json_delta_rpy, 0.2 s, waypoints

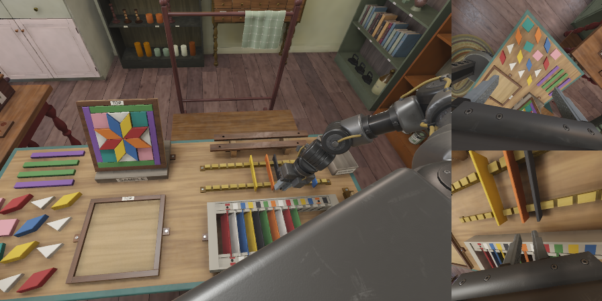R 375 -371 79, 13 30 -95, -36 -87 -33, 22. L 639 516 431, -2 -1 -100, 99 11 -2, 110. Camera 141 5 803, 52 -30 -80, -46 -89 3

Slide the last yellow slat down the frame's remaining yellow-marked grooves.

{"right": {"position": {"x": 53.5, "y": 13.5, "z": -1.0}, "rotation": {"roll": -7.6, "pitch": 3.1, "yaw": -0.2}}, "left": {"position": {"x": 0.8, "y": -0.2, "z": -1.9}, "rotation": {"roll": 0.0, "pitch": 0.0, "yaw": 0.2}}}
